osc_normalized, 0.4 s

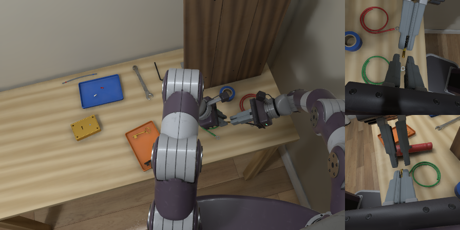R 457 24 127, -16 84 -52, 98 18 -2, 4. L 450 68 131, 11 -57 -81, -98 -18 0, 14. Base. Camera -28 159 1255, 39 7 -92, 10 -99 -3

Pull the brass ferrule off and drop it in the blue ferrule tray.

[0.000, 0.000, 0.000, 0.000, 0.000, 0.000, 1.00, 0.002, -0.049, -0.066, -0.007, 0.001, -0.003, 0.71, 0.000, 0.000, 0.000]
